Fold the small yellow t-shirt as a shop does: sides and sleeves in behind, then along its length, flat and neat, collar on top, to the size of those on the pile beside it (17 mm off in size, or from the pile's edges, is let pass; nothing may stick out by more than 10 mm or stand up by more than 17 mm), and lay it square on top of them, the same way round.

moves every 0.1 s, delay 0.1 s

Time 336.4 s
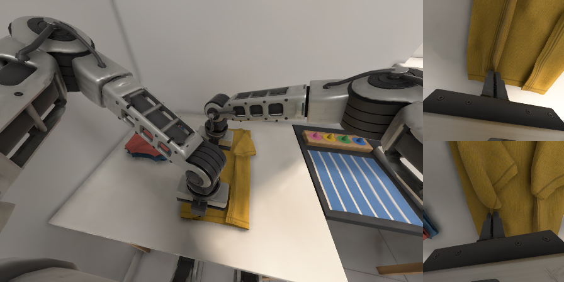C544 R501605334491600502598509482002e564527298 L493605289491600502598509482004e440516315

R502494500500500501500 L502495500
hold
hold
L500500500
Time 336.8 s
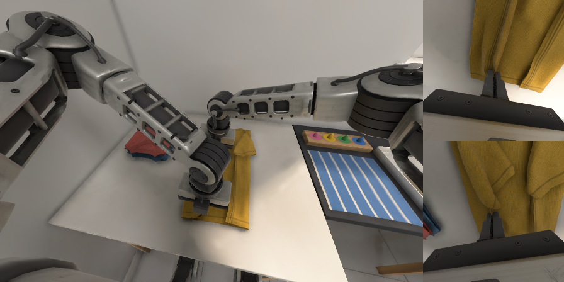C544 R501603334491600502598510482002e565526298 L494603289491600502598510482004e441515315

R500500500
hold
R502499500500500501500 L502499499500500501500
R503498500501500502500 L504498499500500502500
R504498500501500502500 L505497499500500502500
R504498499500500502500 L506497499501500502500e512495499
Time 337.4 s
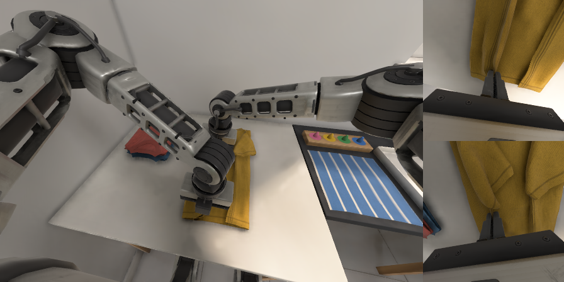C544 R502603334489599503598512482002e568526297 L495602288488599502598512482004e444514315

R505498499500500503500 L506498499501500503500
R506499499501500504500 L507499499500500503500
R506500500501500503500 L507499499500500503500
R505500499500500503500 L507499499501500503500
